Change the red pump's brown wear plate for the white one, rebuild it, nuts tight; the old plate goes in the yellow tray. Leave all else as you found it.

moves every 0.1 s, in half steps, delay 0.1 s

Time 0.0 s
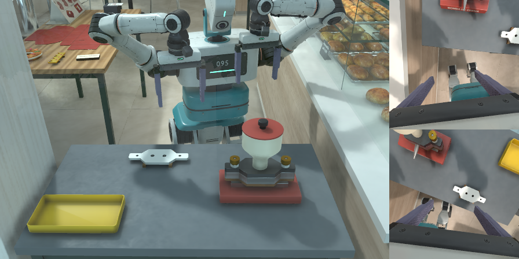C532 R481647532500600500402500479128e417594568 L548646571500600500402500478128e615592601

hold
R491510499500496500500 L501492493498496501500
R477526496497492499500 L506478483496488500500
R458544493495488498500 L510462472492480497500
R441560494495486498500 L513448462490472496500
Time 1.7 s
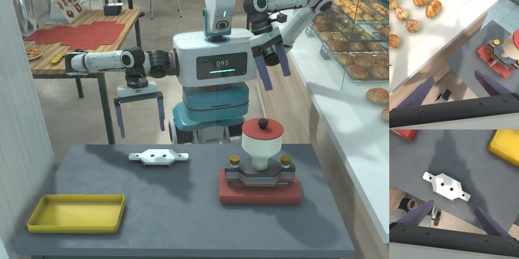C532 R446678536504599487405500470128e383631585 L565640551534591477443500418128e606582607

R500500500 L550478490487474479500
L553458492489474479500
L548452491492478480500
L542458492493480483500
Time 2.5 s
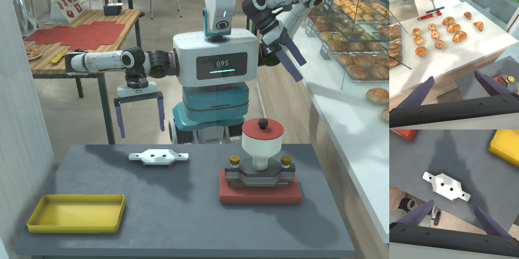C532 R446678536504599487404500470128e383631585 L582628547561577481470500405128e598577609

hold
hold
hold
B502500496
B505500485
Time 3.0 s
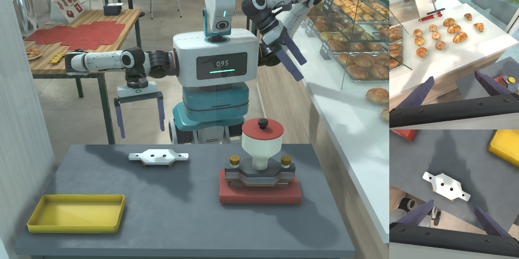C532 R445678536504599487404500471128e383631585 L581627547561577481469500405128e598577609

B511500471
R498502501 L498500496 B516499457
R498502501500502500500 B520499445
B523499436
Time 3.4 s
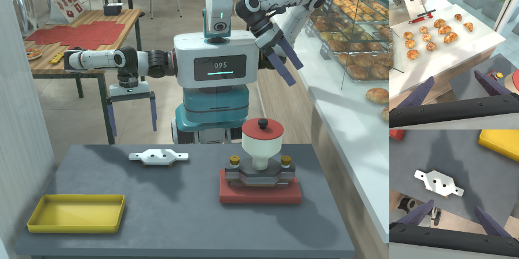C532 R437678538503599487402500480128e380631591 L573628535559577475460500408128e596577598

R498500501 L498500501 B526499431
B527498428
B526498428
B525498432
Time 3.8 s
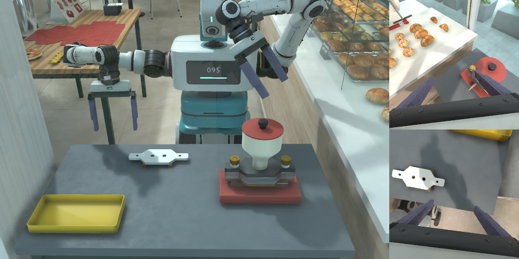C532 R416678545499599486400500505128e373632613 L548628511551577462440500420128e583577564

B522499439
B519499449
B514499461
B509500475
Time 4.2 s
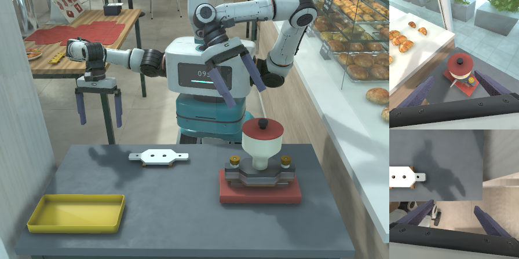C532 R404678553497599486402500520128e372632625 L530628499545577454429501430128e574577548

R502498499 L503500501 B504500489
R503498497
hold
hold
